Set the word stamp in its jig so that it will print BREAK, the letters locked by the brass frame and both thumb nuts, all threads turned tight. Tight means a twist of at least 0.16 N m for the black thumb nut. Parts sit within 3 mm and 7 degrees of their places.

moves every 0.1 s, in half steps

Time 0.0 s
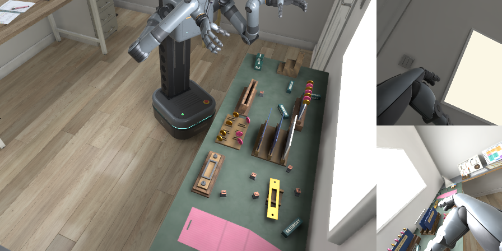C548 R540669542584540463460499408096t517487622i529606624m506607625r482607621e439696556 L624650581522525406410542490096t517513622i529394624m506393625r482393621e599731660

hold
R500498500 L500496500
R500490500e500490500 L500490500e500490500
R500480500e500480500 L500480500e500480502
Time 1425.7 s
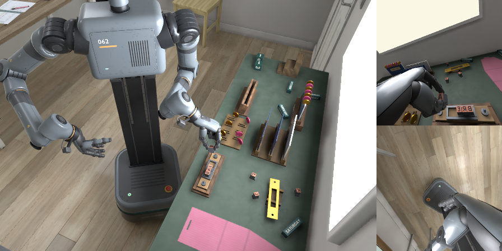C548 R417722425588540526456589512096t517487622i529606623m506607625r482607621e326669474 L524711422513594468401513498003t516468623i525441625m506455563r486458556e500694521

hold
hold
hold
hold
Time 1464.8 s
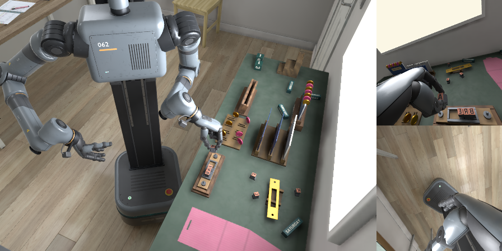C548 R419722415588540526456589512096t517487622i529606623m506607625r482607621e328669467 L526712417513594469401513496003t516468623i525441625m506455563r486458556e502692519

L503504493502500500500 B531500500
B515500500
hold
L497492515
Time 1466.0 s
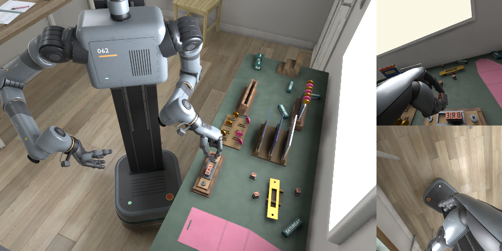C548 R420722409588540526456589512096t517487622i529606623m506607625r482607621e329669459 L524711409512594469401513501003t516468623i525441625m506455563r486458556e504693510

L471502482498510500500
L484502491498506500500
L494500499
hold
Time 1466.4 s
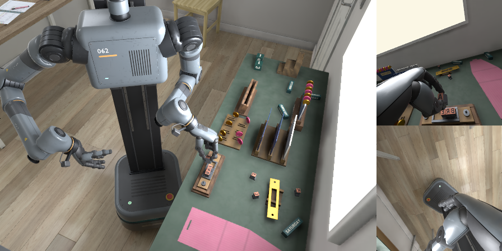C548 R420722409588540526456589512096t517487622i529606623m506607625r482607621e329669459 L520711407511594468401513505003t516468623i525441625m506455563r486458556e504693509

hold
B500500501
B500500511
B500500529
R502500500 L502500502 B500500547
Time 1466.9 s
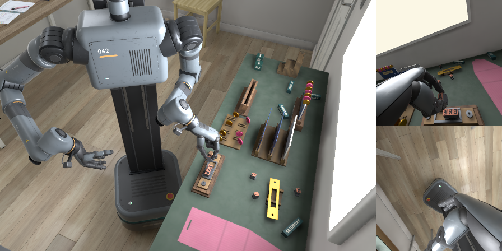C548 R423722408587540529456589511096t517487622i529606623m506607625r482607621e330669455 L523711410512594468401513501003t516468623i525441625m506455563r486458556e503693511

B500500553
B500500547
B500500531
B500500512
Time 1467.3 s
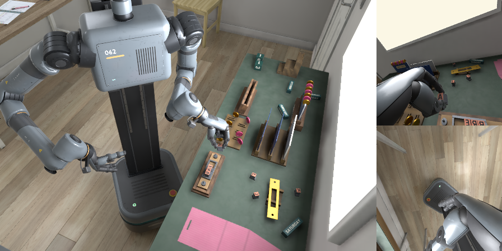C548 R434722406582540541455589504096t517487622i529606623m506607625r482607621e336669439 L533712422516594470402513487003t516468623i525441625m506455563r486458556e498693520

L498500498
hold
hold
hold
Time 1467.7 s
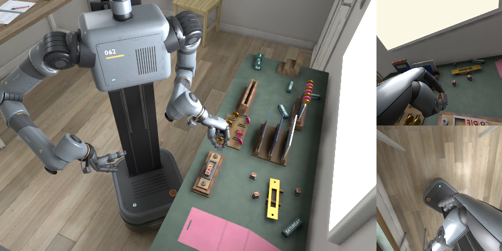C548 R434722406582540541455589504096t517487622i529606623m506607625r482607621e336669439 L533712422516594470402513487003t516468623i525441625m506455563r486458556e498693520

hold
hold
L504498509502498500500
L508496519502496502500
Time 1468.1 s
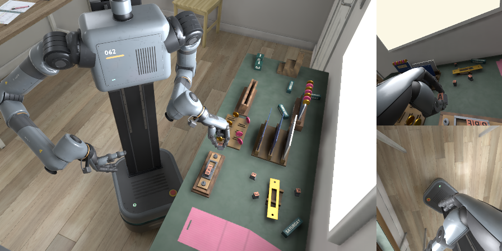C548 R433722406582540541455589504096t517487622i529606623m506607625r482607621e336669439 L533711423516594471402513487003t516468623i525441625m506455563r486458556e498693520

L510498524500494500500
L510502524500494498500
L506504515
hold
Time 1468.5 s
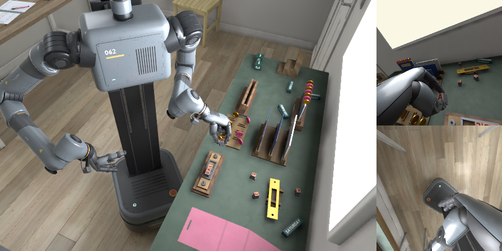C548 R434722407582540541455589504096t517487622i529606623m506607625r482607621e336669439 L535712427517594471402513483003t516468623i525441625m506455563r486458556e497691524

hold
B500500499
B500500489
B500500471
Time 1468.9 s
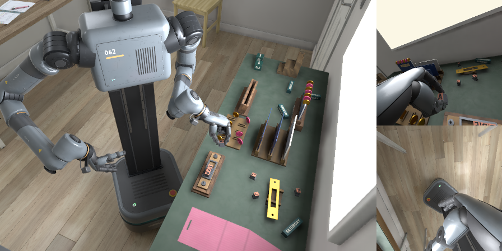C548 R432722407583540539455589505096t517487622i529606623m506607625r482607621e335669440 L534712426517594471402513485003t516468623i525441625m506455563r486458556e498691523

R498500500 L498498498 B500500454
B500500447
B500500453
B500500468
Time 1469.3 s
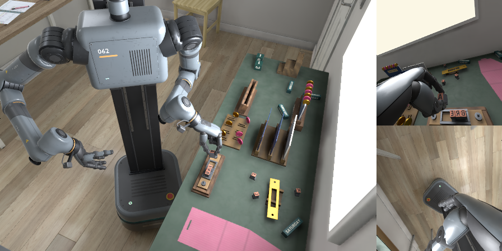C548 R420722409588540527456589512096t517487622i529606623m506607625r482607621e330669456 L524711412513594469401513500003t516468623i525441625m506455563r486458556e503691514

hold
L504502501
hold
R502500500
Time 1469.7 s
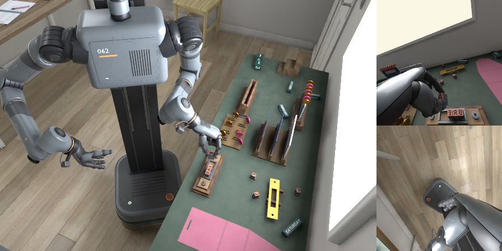C548 R420722409588540526456589512096t517487622i529606623m506607625r482607621e329669459 L524712412512594469401513501003t516468623i525441625m506455563r486458556e503691513

hold
hold
hold
L506498488
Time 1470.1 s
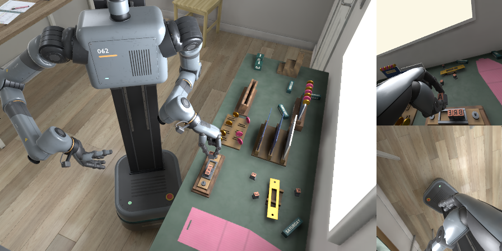C548 R420722409588540526456589512096t517487622i529606623m506607625r482607621e330669458 L524712412512594469401513501003t516468623i525441625m506455563r486458556e503691514

L511496477502498502500t505484495
L514500470500496502500
L514504472
L509502484
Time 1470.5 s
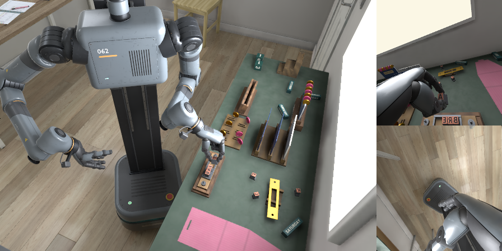C548 R420722409588540526456589512096t517487622i529606623m506607625r482607621e330669458 L527712406512594469401513499003t517468623i525441625m506455563r486458556e503694507

hold
hold
hold
B499500500
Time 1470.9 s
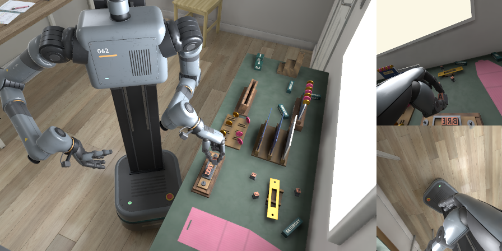C548 R420722409588540526456589512096t517487622i529606623m506607625r482607621e329669458 L527712406512594469401513499003t517468623i525441625m506455563r486458556e503695506

B490500500
B475500500
B463500501
B461500501
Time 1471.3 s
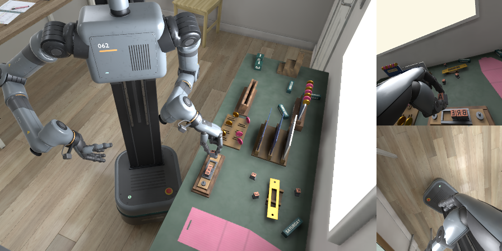C548 R418722420588540526456589512096t517487622i529606623m506607625r482607621e328669467 L525712417512594469401513499003t517468623i525441625m506455563r486458556e501695515

L500496508498500498500 B470500500
L501502496 B485500500
hold
hold
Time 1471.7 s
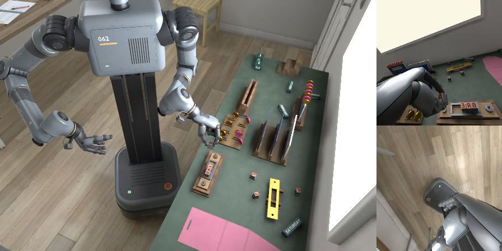C548 R417722426588540526456589512096t517487622i529606623m506607625r482607621e326669476 L524712423513594469401513499003t517468623i525441625m506455563r486458556e500694524

hold
hold
hold
hold
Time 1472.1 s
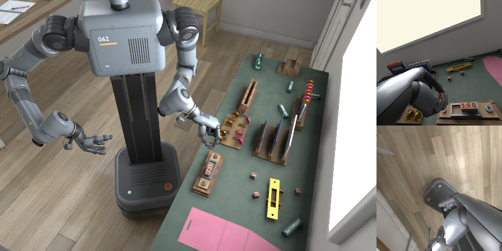C548 R417722427588540526456589512096t517487622i529606623m506607625r482607621e326669475 L524712424513594469401513499003t517468623i525441625m506455563r486458556e500694524

hold
Lt503484495
hold
hold
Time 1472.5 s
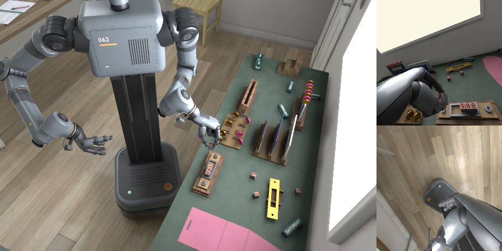C548 R417722426588540526456589512096t517487622i529606623m506607625r482607621e326669475 L524712423513594469401513499003t517468623i525441625m506455563r486458556e500694524

L500498510
L500496518502498502500
L499498523502498500500
L500502525
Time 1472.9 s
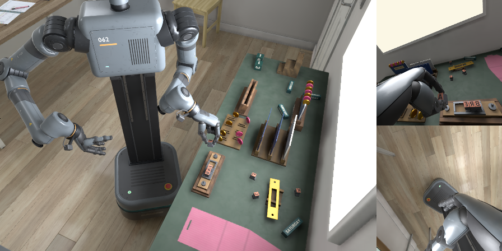C548 R417722426588540526456589512096t517487622i529606623m506607625r482607621e326669475 L523712427513594470401513498003t517468623i525441625m506455563r486458556e499693527

L500502516
L499500506
hold
hold
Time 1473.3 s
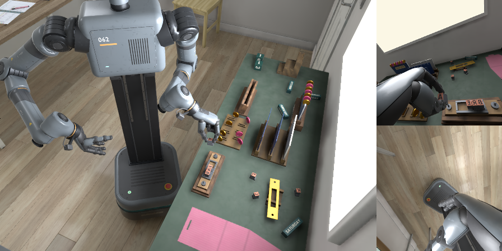C548 R417722426588540526456589512096t517487622i529606623m506607625r482607621e326669475 L523712429513594470401513498003t517468623i525441625m506455563r486458556e499692529

B504500500
B515500500
B530500500
B539500500
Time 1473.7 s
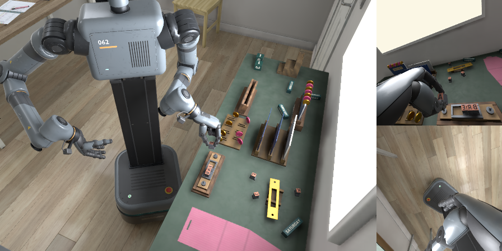C548 R419722419588540526456589512096t517487622i529606623m506607625r482607621e328669469 L525711421513594469401513498003t517468623i525441625m506455563r486458556e500692523

B537500500
B524500500
hold
hold
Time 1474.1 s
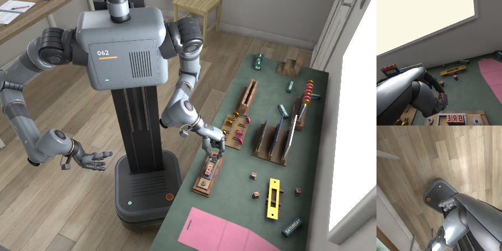C548 R421723408588540527456589512096t517487622i529606623m506607625r482607621e330669458 L527712411513595470401513498003t517468623i525441625m506455563r486458556e502692512

hold
hold
L502504491500500500500
hold
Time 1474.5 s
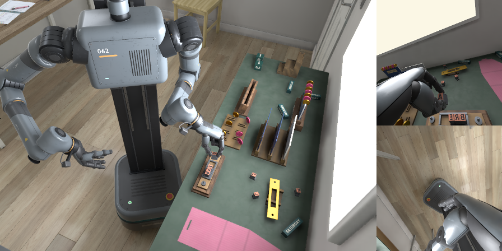C548 R420723409588540526456589512096t517487622i529606623m506607625r482607621e329669459 L527712411513594470401513498003t517468623i525441625m506455563r486458556e502692513

hold
hold
hold
hold
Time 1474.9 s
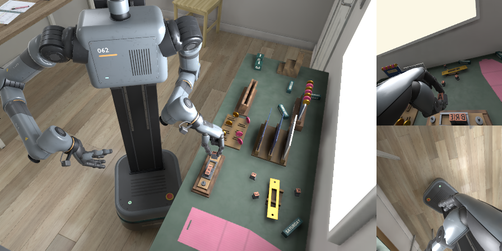C548 R420722409588540526456589512096t517487622i529606623m506607625r482607621e329669459 L527712412513594469401513498003t517468623i525441625m506455563r486458556e502692513

L503500485
L507498476502500502500
L508498473500498502500e514516464
L506502474498498500500e520510471
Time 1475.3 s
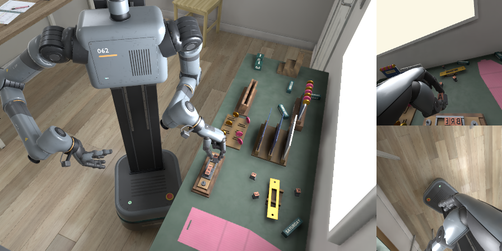C548 R420722409588540526456589512096t517487622i529606623m506607625r482607621e329669459 L528712407513594470401513497003t517468623i525441625m506455563r486458556e503694507

L504502483
hold
hold
hold
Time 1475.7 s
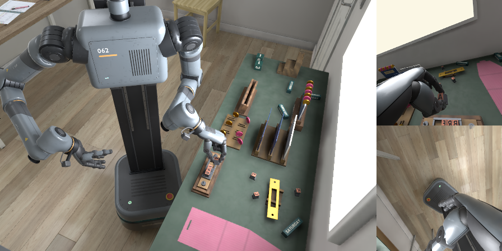C548 R420722409588540526456589512096t517487622i529606623m506607625r482607621e329669459 L528712406513594469401513497003t517468623i525441625m506455563r486458556e505695505

hold
B499500500
B490500500
B476500500
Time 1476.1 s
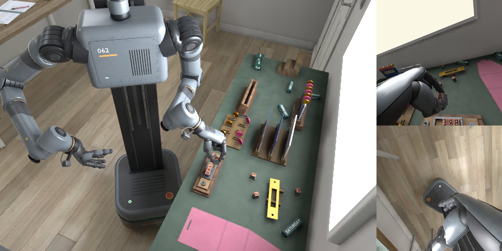C548 R420723411588540526456589513096t517487622i529606623m506607625r482607621e329669460 L528712407513594470401513497003t517468623i525441625m506455563r486458556e504695507

B464500500
B461500500
B469500500
B485500500
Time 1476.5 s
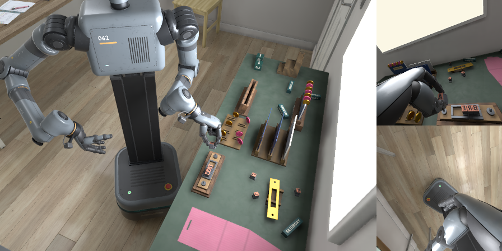C548 R417722428588540526456589511096t517487622i529606623m506607625r482607621e326669475 L525711425513594468401513497003t517468623i525441625m506455563r486458556e502695522

hold
hold
hold
L499498506
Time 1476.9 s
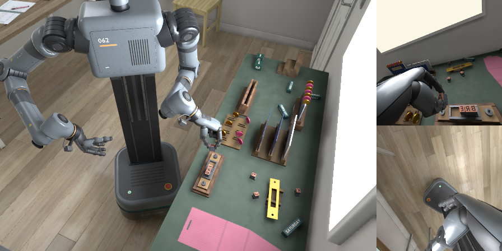C548 R417723426588540526456589512096t517487622i529606623m506607625r482607621e326669476 L525712422513594470401513497003t517468623i525441625m506455563r486458556e501695522

hold
hold
hold
L499500506
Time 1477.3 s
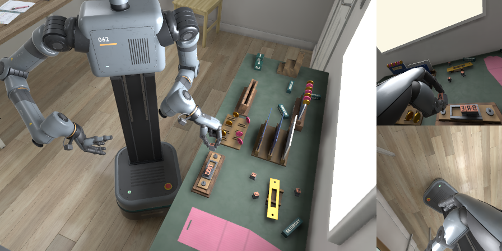C548 R417722426588540526456589512096t517487622i529606623m506607625r482607621e326669476 L525712423513594469401513497003t517468623i525441625m506455563r486458556e501695522

L497496521502500502500
L496498528500500500500
L496502526
L497502513
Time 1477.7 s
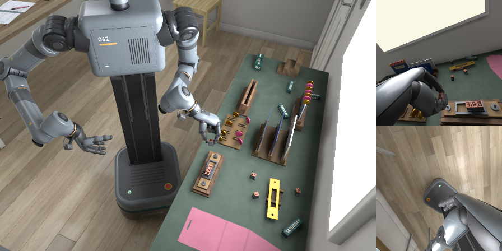C548 R417722427588540526456589512096t517487622i529606623m506607625r482607621e326669476 L524712428513594470401513497003t517468623i525441625m506455563r486458556e501693528

hold
hold
hold
B501500500
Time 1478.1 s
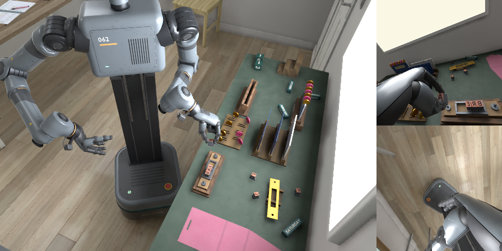C548 R417722426588540526456589512096t517487622i529606623m506607625r482607621e326669476 L524712428513594470401513497003t517468623i525441625m506455563r486458556e501692528

B510500500
B525500500
B537500500
B539500500
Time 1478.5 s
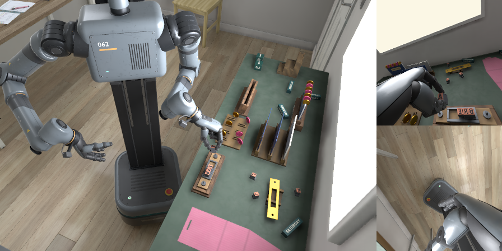C548 R419722415588540526456589512096t517487622i529606623m506607625r482607621e328669466 L526712417513594469401513497003t517468623i525441625m506455563r486458556e503692519

B530500500
B515500500
hold
hold
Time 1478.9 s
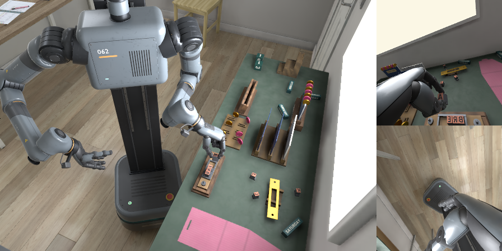C548 R420722409588540526456589512096t517487622i529606623m506607625r482607621e330669458 L527712411513594470401513497003t517468623i525441625m506455563r486458556e504692510

hold
hold
hold
hold
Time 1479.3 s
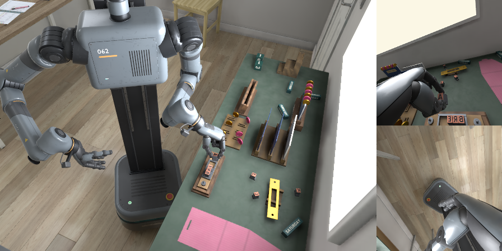C548 R421722409588540526456589512096t517487622i529606623m506607625r482607621e329669458 L527712410513594470401513497003t517468623i525441625m506455563r486458556e504692511

hold
hold
hold
L488498491500504500500
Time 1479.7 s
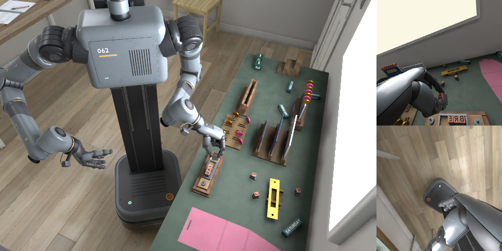C548 R420722409588540526456589512096t517487622i529606623m506607625r482607621e330669458 L527712410513594470401513497003t517468623i525441625m506455563r486458556e504692511

L474496483502510500500
L469500482500512500500
L472502484498510500500
L483502489
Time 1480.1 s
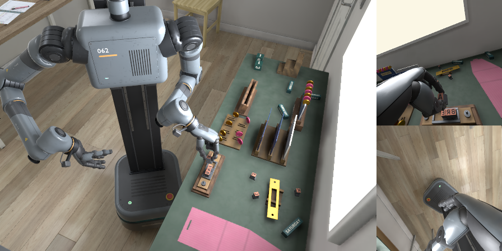C548 R420722409588540526456589512096t517487622i529606623m506607625r482607621e330669458 L521712407511594468401513505003t517468623i525441625m506455563r486458556e504693509

hold
hold
hold
B500500505
B500500519
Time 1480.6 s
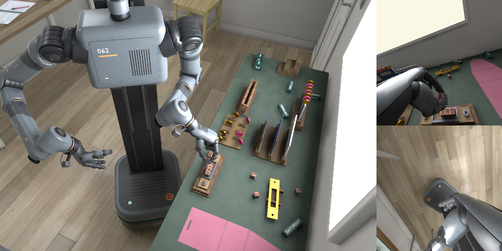C548 R421722409588540526456589512096t517487622i529606623m506607625r482607621e330669458 L521712407511594468401513504003t517468623i525441625m506455563r486458556e504694509

L500500502 B500500538
B500500551
R504500499 B500500551
B500500540
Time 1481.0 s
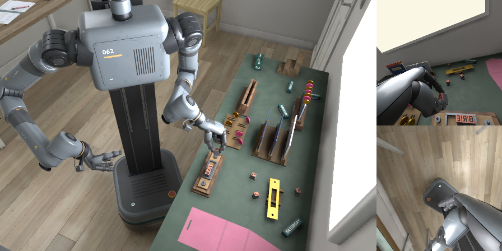C548 R431722407584540538455589506096t517487622i529606623m506607625r482607621e334669443 L530712418515594470401513491003t517468623i525441625m506455563r486458556e500693517

B500500521
R496500501
L498500498
hold
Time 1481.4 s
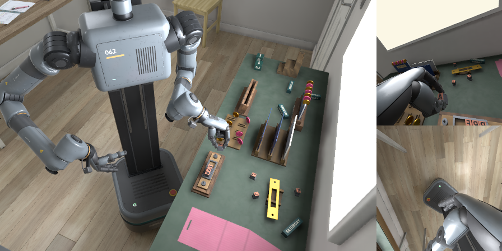C548 R434722407582540541455589504096t517487622i529606623m506607625r482607621e336669439 L533712422516594471402513487003t517468623i525441625m506455563r486458556e498694519

hold
hold
hold
hold
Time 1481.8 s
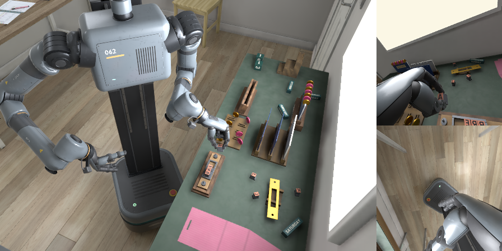C548 R434722407582540541455589504096t517487622i529606623m506607625r482607621e336669440 L533712421516594471402513488003t517468623i525441625m506455563r486458556e499694519

L505498511500498500500
L509496521500496500500
L510498526500494500500
L508500525500494500500
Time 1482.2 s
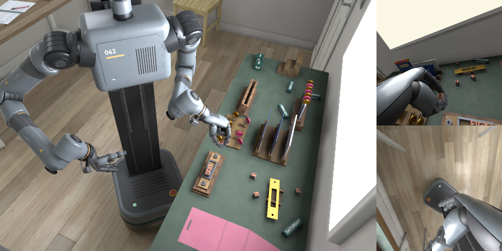C548 R434722407582540541455589504096t517487622i529606623m506607625r482607621e336669440 L534712426517594471402512484003t517468623i525441625m506455563r486458556e498692522

L506502515
hold
hold
hold
B500500495
